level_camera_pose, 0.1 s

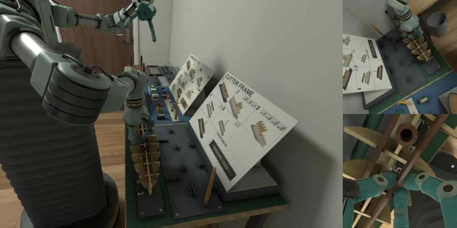R -99 462 574, 5 100 0, -98 4 -21, 9, tips 0 -14 145, 9 8 145, -10 7 145. L -113 94 928, 8 50 -86, -100 3 -8, 142, tips 0 82 147, 71 -41 147, -71 -41 147. Base. Camera 1367, 3 51 86, 100 -7 0
R475615393505600500402504479009t500500500i500500500m500500500 L472524482508550414400503492142t500500500i500500500m500500500 B500500500

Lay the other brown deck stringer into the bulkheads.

R476607393504600500402504479014t500492503
